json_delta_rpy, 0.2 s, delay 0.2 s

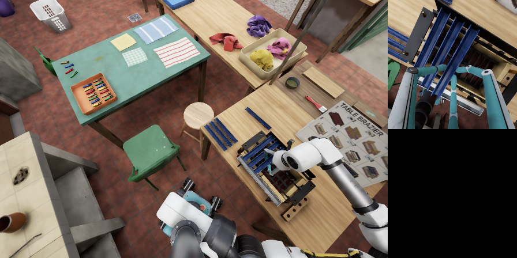R 454 -202 158, 18 2 -98, -38 -92 -9, 23, tips 0 -23 199, 11 11 197, -11 11 197. Base. Camera 99 23 975, 34 22 -91, 53 -85 -1

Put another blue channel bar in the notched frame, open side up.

{"arm": {"position": {"x": -0.3, "y": 0.1, "z": -0.6}, "grip": 0.05, "middle": {"middle_x": -1.1, "middle_y": -1.5, "middle_z": 0.6}}}
